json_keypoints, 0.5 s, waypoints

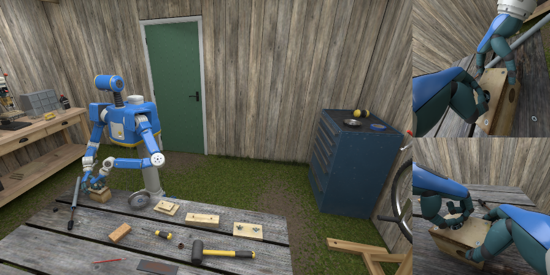R 450 67 77, -8 64 -77, 99 13 0, 70, tips 15 5 124, 21 90 125, 4 90 125. L 447 126 87, 3 -2 -100, -88 47 -3, 0, tips 17 -39 104, 20 -49 105, 7 -45 63. Base. Camera 988 1366 981, -77 -48 -43, -51 86 -4
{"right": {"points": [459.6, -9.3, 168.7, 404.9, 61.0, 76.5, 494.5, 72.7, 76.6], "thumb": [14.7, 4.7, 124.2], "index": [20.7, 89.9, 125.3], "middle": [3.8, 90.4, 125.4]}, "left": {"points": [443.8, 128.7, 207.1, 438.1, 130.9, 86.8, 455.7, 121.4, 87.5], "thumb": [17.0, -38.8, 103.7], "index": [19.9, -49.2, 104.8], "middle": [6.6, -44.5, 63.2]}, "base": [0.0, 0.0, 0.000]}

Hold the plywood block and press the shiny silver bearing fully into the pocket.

{"right": {"points": [462.3, -7.6, 168.1, 394.8, 61.3, 76.2, 509.9, 76.1, 76.0], "thumb": [15.3, -13.4, 122.9], "index": [20.7, 106.3, 124.3], "middle": [3.7, 106.6, 125.4]}, "left": {"points": [445.0, 130.3, 260.8, 428.8, 138.9, 140.7, 462.4, 120.9, 140.9], "thumb": [17.1, -23.6, 107.6], "index": [17.4, -70.2, 107.6], "middle": [6.6, -44.4, 69.7]}, "base": [-0.2, -0.1, 0.000]}
